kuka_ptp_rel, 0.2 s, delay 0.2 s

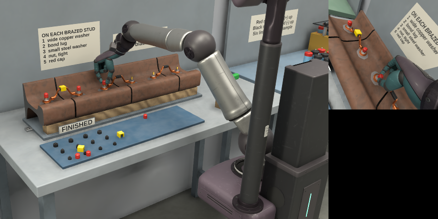R joints -30 37 -32 62 39 54 -36, 683 188 929, 0 0 -100, 86 51 0, 4, tips 17 33 124, 16 60 125, 7 45 64, -10 42 57, -22 41 52. Torso joints 472. Base. Camera -711 1003 1539, 71 -57 -41, -61 -79 4

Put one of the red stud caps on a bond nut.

GRIP(15.4)
SET_thumb({thumb_x -0.3, thumb_y -3.7, thumb_z 0.1})
SET_index({index_x 0.1, index_y 4.6, index_z 0.1})
SET_middle({middle_x 0.0, middle_y -2.0, middle_z 4.1})
SET_ring({ring_x 0.1, ring_y 0.2, ring_z 2.2})
SET_little({little_x 0.6, little_y -2.0, little_z 3.0})
